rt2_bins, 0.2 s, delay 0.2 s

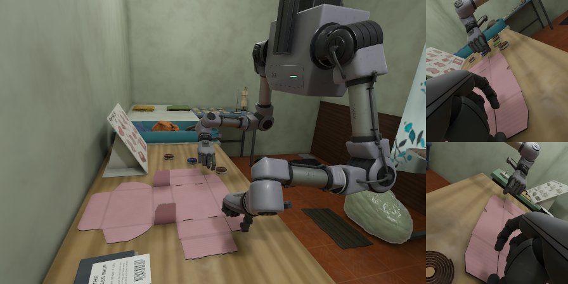R 285 -182 813, 3 21 -98, 12 97 21, 20, tips 15 22 109, 23 70 109, 5 44 74, -11 40 66, -27 38 60. L 296 190 812, 1 -21 -98, -6 98 -21, 20, tips 15 -22 109, 23 -71 110, 5 -44 74, -11 -40 66, -27 -38 60. Base. Camera 564 726 1256, -29 -91 -31, -96 29 6

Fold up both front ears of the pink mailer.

0 128 133 123 128 128 128 203 128 128 128 128 128 128 128 128 128 128 128 128 128 128 128 128 123 123 128 128 128 202 128 128 128 128 128 128 128 128 128 128 128 128 128 128 128 128 128 128
